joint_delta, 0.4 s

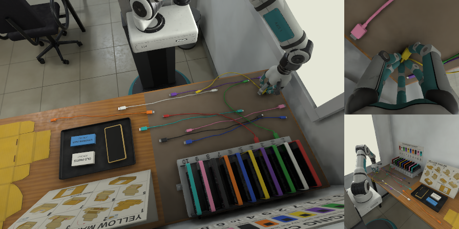R joints -52 49 78 0 53 -132, 456 503 842, 1 1 -100, -100 -7 -1, 14, tips 0 -15 147, 37 -11 149, 8 13 147, -9 11 147, -12 -4 146. Torso joints 634. Base. Camera 808 -36 1599, -38 6 -92, 20 98 -2

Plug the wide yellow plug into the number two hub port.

R497510500505492491486t500506497i484504494m495492495r506493495l508503496 T499 B500500500
